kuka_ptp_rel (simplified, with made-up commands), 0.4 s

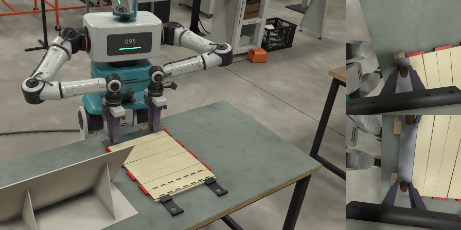R joints 65 40 -79 124 -109 96 164, 343 -132 30, 1 0 -100, 99 13 1, 34. L joints 91 25 -107 125 80 -76 -163, 306 66 28, 1 0 -100, 99 11 1, 35. Torso joints 391. Base. Camera 1732 -557 1006, -77 39 -50, 41 91 8

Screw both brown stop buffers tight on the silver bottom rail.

R: PTP_REL {A1 0.72, A2 0.22, A3 -0.73, A4 -0.10, A5 0.36, A6 -0.64, A7 -9.48}
L: PTP_REL {A1 -0.70, A2 -0.06, A3 0.69, A4 -0.23, A5 -0.20, A6 -0.67, A7 9.30}
